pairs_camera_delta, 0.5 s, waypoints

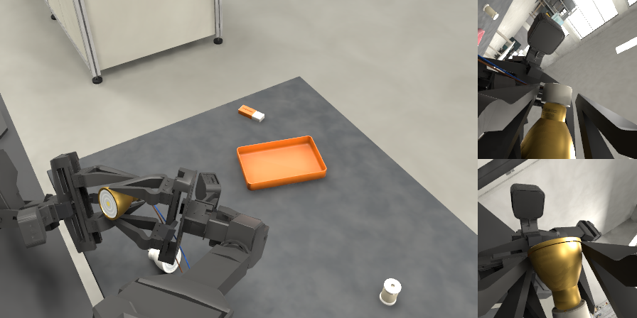R -176 62 747, -96 -26 0, 23 -83 -51, 49. L -158 50 777, 97 -18 -15, -21 -95 -23, 38. Camera 808, 0 -70 -72

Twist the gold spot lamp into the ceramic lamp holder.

R: position x=+0 y=-1 z=-2 rotation rx=-7.8 ry=+3.8 rz=-8.8 grip=-10 | L: position x=+4 y=-7 z=-2 rotation rx=+2.9 ry=-0.4 rz=+4.5 grip=-1
